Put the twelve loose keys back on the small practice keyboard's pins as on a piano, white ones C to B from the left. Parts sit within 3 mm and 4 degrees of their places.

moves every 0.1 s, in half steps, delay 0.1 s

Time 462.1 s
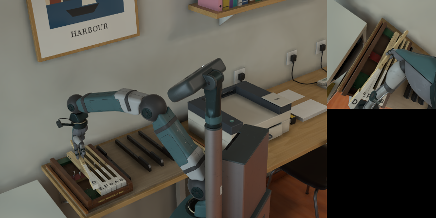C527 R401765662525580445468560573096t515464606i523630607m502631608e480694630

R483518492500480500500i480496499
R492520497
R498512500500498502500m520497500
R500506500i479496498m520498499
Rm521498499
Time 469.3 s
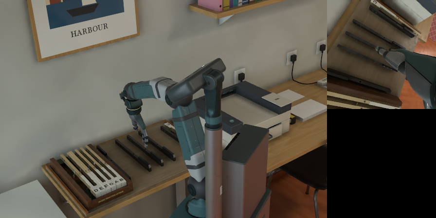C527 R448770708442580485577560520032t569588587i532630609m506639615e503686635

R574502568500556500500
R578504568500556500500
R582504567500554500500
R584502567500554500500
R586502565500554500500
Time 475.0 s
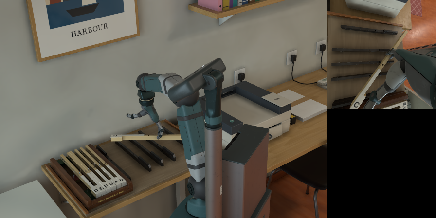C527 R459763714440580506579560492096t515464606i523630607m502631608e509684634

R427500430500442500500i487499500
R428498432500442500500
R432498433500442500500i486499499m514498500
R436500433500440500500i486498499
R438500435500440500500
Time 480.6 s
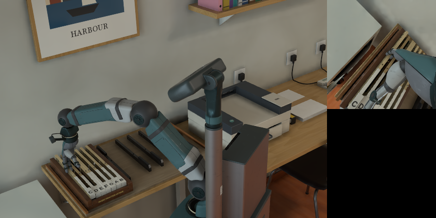C527 R392778657531581450456559568096t515464606i523630607m502630608e471700631

Rt504502502i499501499m502500500
Rt528522512i502506497m502505500
Rt555558509i505512492m503515498
Rt556591490i507513490m503522493
Rt530597470i508511489m503519491
Rt503569471i504506493m503510494
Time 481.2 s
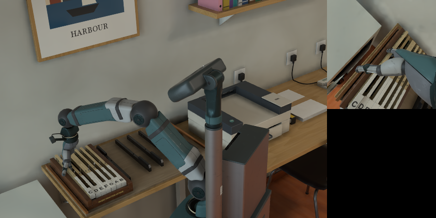C527 R392778657531581450456559568096t578534610i529642599m501649604e471700630

Rt490536483i504503495m504504497
Rt489512497i502501498m505504496
Rt493506499m506503496
R498492500m506502496
R500476500t499502499m507502497
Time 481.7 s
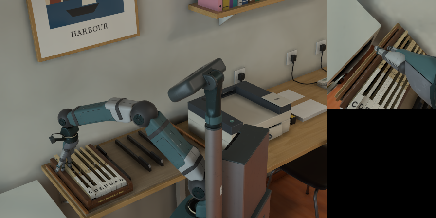C527 R392778657531581450457559568050t569587588i534646593m502657598e471700631

R501466494500498498500m507502497
R498464480
R497482474m506501498
R498506480500498500500m504500500
R503522490m498499501
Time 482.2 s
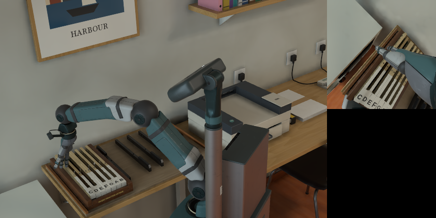C527 R392772654532580449457560567049t569588587i534646593m510658596e472699629

R504524496m496499501
R504518496
R504512498m496498503
Rm495497505
hold
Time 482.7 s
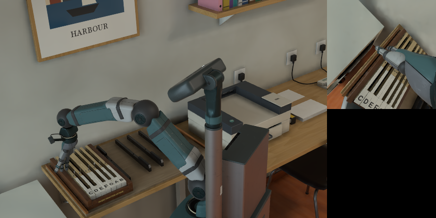C527 R393775653531581450455559567050t569588587i534646593m508659594e472698628

Rm495496506
R504494500i498488513m497485517
R506476501m498486516
R517466508498490496500i498487513
R532464521498468496500i499494505m500495504
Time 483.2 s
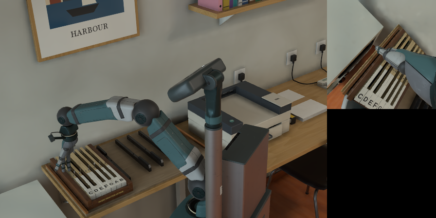C527 R393772653532580450456559567038t569588587i533636604m505647610e473697628

R545474533500452498500i500496503m500495503
R552488539500444500500m500495504
R552498541500440500500i500497502
R552502545500438498500i500500501
R548502547500438498500
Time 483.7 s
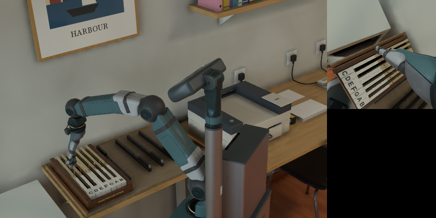C527 R406768662551580469431560541032t569588587i532629610m505640615e478694630

R543502549500438500500
R539502550500440500500
R535504550500438500500
R533502552500438500500
R527502549500438500500
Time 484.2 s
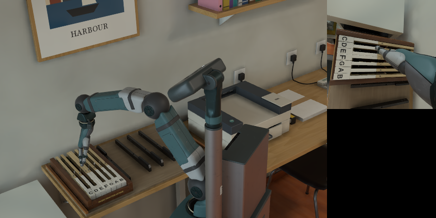C527 R417769676560580500420560500032t569588587i532631610m505640615e482693633

R525502551500440500500
R521502548500440500500
R517502548500438500500
R513502546500438500500
R511504545500438498500
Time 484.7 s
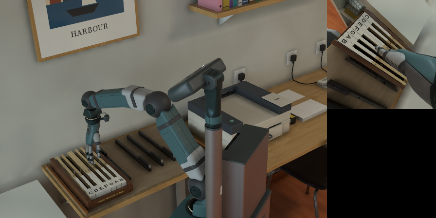C527 R422770690551580532431560459032t569588587i532631610m505640615e484693636

R510504543500440498500
R506502539500438500500
R502502536500438500500
R501502532500438500500
R499504530500440500500
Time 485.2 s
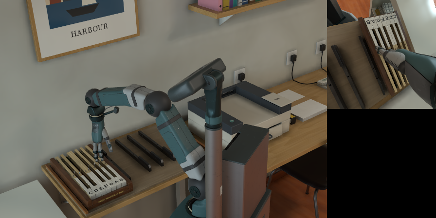C527 R423770701528580553463560429032t569588587i532631610m505640615e484695639

R499502526500440500500
R498502524500440500500
R496502520500438500500
R496502516500438500500
R497502512500440500500
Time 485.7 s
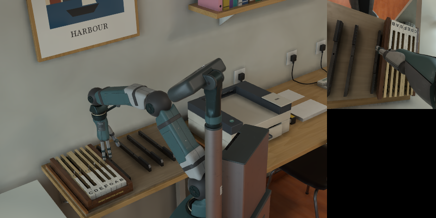C527 R422771707497580560505560420032t569588587i532631610m505640615e484695641

R497504508500442500500
R499510506500448500500
R500516502500458500500
R500522500500472500500
R500524500500486500500
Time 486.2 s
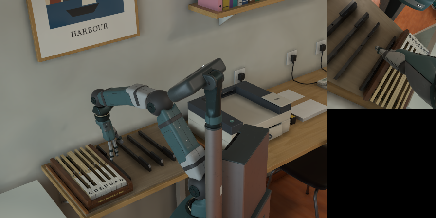C527 R420774708471580553539560430032t569588587i532631610m505640615e485695641

R500518500500494500500
hold
hold
R500500500
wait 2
R498514498500502500500
R498530498
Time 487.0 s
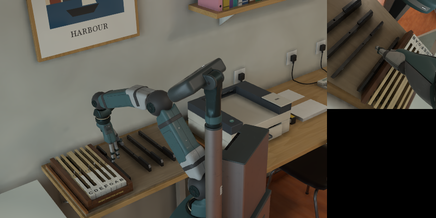C527 R420777708469580551542560432032t569588587i532631610m505640615e485695641

R498538498
R500536498
R500530498
R500522500
hold
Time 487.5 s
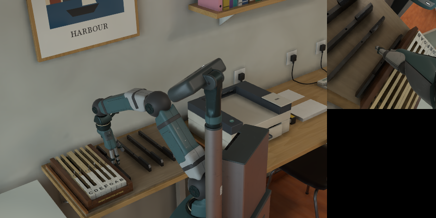C527 R420785708469580552541560431032t569588587i532631610m505640615e483697643

R500504500
R500502500
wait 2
Rt507489505i498500499
Rt509455522i495500499m500501498
Rt489419531i491501497m499495497
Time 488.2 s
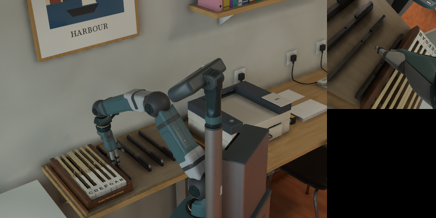C527 R420786708470580551541560431034t570586588i532630610m505639616e483697643

Rt452399518i494501497m499494494
Rt443420501i496499499m500490497
Rt456457491i496499500m501498496
Rt479480489m501500495
Ri495500499m501501495
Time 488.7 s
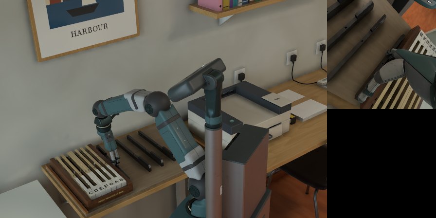C527 R420786708469580551541560432096t525472614i526630607m503630611e483697643

R500498500500502500500i494500500
Rt497499497i493500500
R500500498t499499498i493499500m502502498
R500498498i492498500
R498482498
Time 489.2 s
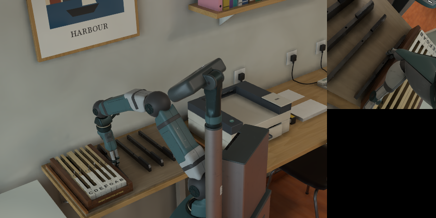C527 R420786708469580552541560432096t515464607i524631606m502629607e483697643

R498458498i491498501m503502499
R498430498500504500500m504502499
R500408498500508500500i491498501m504502500
R500412498500524500500m505502500
R502434496500544500500i492497501
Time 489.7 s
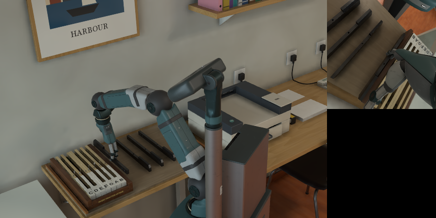C527 R420774708470580552540561431096t515463606i522630606m501631607e486694641

R503462494498558500500m507500500
R505480490498564500500i492498501m508500500
R505492488500564500500i491498501m508500500
R506494484500564500500m509500500
R504494478500564500500
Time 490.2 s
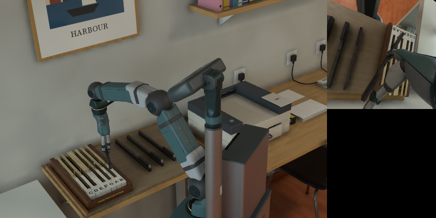C527 R422764706497580560503560420096t515463606i522630607m501631607e485694640

R504492476500564500500m510499500
R503494474500564500500m511499500
R503496472500564500500
R501500470498566500500m512499500
R499500470500564500500i490498500
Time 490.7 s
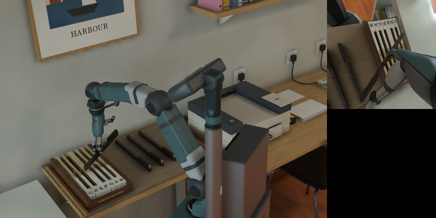C527 R424763700530580552460560431096t515463606i522630607m501631608e485694638

R495500467500564500500m513499500
R493500465500564500500
R490500463500564500500i489498499m513499500
R486500460500564500500m513499500
R480498458500564500500m514499500
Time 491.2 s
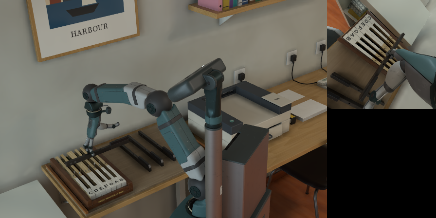C527 R424763691553580528429560464096t515463606i523629607m502630608e485693636

R476498457500566500500i488498499
R472500457500566500500
R466502458500564500500m514500499
R460504458500564500500i487499500m515500499
R454506459500564500500i486499500
